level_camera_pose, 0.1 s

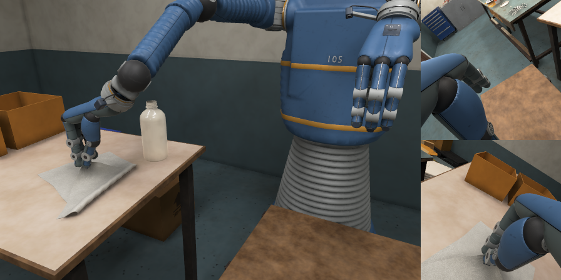R -382 384 828, -18 98 1, -89 -17 43, 0, tips 26 65 199, 37 82 200, 7 80 199, -22 81 194. L 385 222 744, 0 100 0, 50 0 86, 154, tips 26 17 196, 37 -167 198, 7 -168 200, -22 -169 194. Camera 1209, -1 37 93, 100 2 0
R404596457482598501411483543000t500500500i500500500m500500500r500500500 L596555436500600500550500586154t500500500i500500500m500500500r500500500

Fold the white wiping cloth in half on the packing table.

R400596465480598502421482558000t502521492i499488496m500494497r500501500
